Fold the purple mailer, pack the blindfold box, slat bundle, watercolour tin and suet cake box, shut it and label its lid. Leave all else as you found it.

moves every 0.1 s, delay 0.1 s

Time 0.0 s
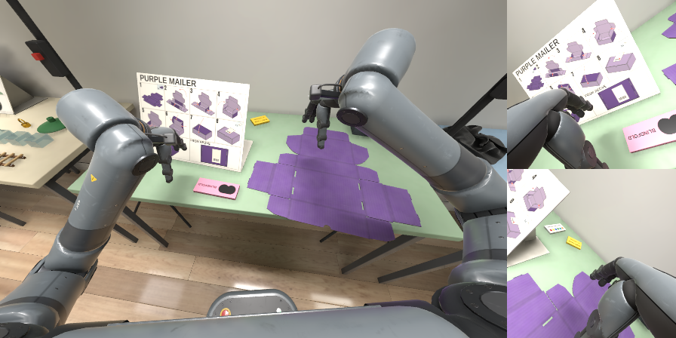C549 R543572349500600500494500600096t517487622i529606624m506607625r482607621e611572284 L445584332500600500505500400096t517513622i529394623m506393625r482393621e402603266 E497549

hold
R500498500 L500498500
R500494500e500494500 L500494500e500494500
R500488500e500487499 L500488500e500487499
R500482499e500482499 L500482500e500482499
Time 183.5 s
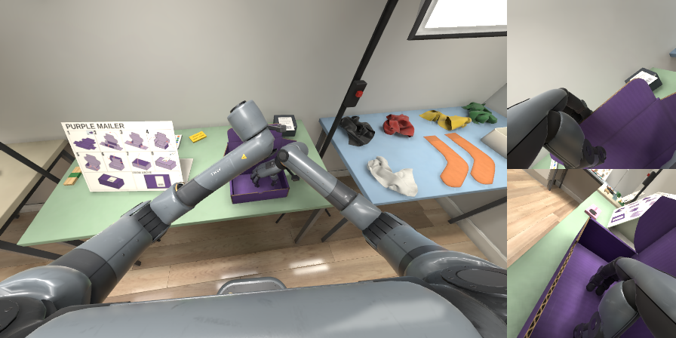C552 R513661355499600502400499503055t517510624i526579624m506585624r484583621e583607282 L498599368498597524507524403028t517477624i525432625m506433625r486433621e435602288 E496552

Ri500503501m500499501 L501501497502500500500t500495500m500504500r500504500
Ri500504501 L500501498502500500500t500495500i499506500m500505500r500505500
L500501499502500500500t500495500i500501500m500504500r500504500
Ri500505500m500498501 L501501499502500500500t500495500i500500499m500505500r500505500
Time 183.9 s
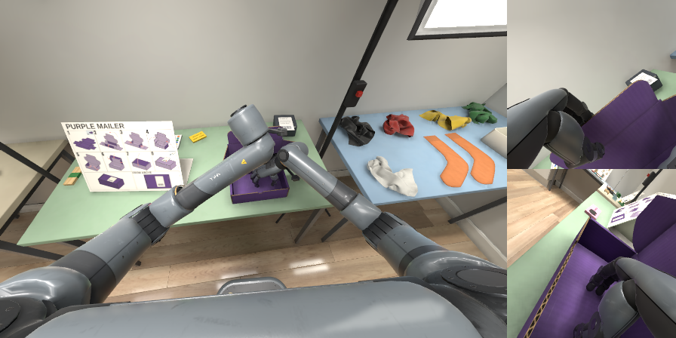C552 R513661355499600502400499503055t517511624i527579625m506585625r484583621e583607282 L498599367498596527507527404017t517471624i525437625m506438625r486438621e434603286 E496552

Ri501506500 L501501498502500500500t500495500m500505500r500504500
L501501498502500500500t500495500m500501500r501506500
Ri500505500m500497501 L501501499502500501500t500495500m500499499r501506500
L501502500t500495499r501506500
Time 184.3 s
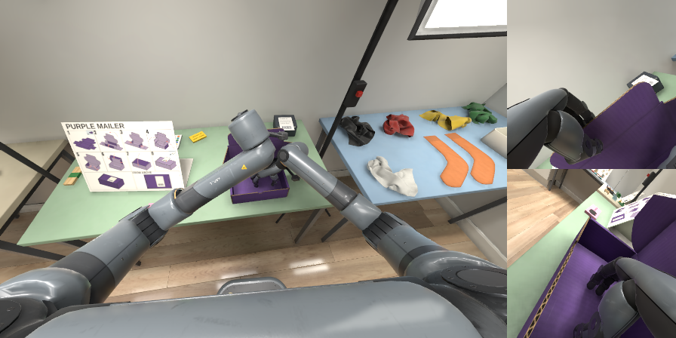C552 R513661355499600502400499503057t517510624i527584625m506585625r484583621e583607282 L498599365498595530507530405011t517466624i525436624m506441625r487443622e433604286 E496552

Rm500497501 L500502501501500500500t499495500r500500499
Rt501505500i500500501m500497501 Lt499495500
hold
Ri500498500m500497501 L500501502t501492497i500504499m500502499
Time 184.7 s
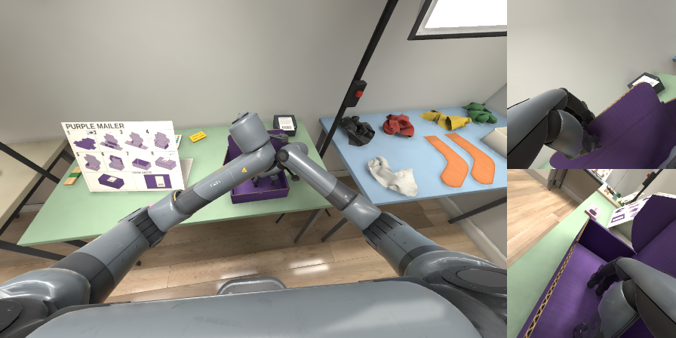C552 R513661355499600502400499503058t517510624i527586625m506584625r484583621e583607282 L498599365497595531507531405006t516460624i525436624m506439624r487443621e433605285 E496552

Lt503479491i499513497m500507498r500503499
Lt505469483i498519493m500511496r500505498
Rt501505500i500498500m500497500 L500501503t505469483i499518493m500511496r500506498
Ri500498500 Lt505470483
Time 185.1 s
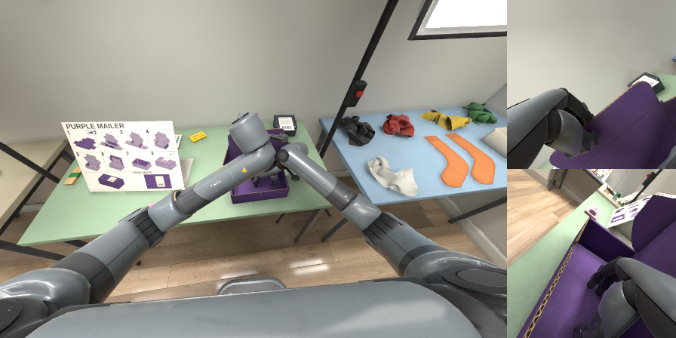C552 R513661355499600502400499503057t517510624i527585625m506583625r484583621e583607282 L498599365497595531507531405000t517455622i525441624m506442624r486443621e433604285 E496552

Ri500497500 Lr500506498
hold
hold
Ri500496500 L500502499507500500500e491501496
L501504496514500501500
